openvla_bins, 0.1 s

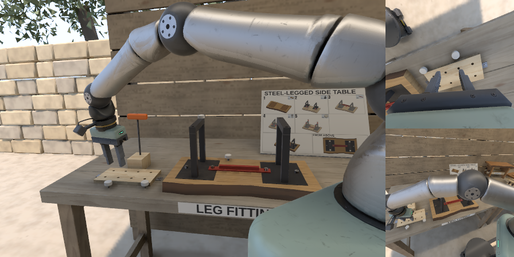R -253 108 791, 12 93 35, -88 -6 47, 45. Camera 355, -4 -97 -22

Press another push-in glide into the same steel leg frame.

122 135 127 128 114 125 103
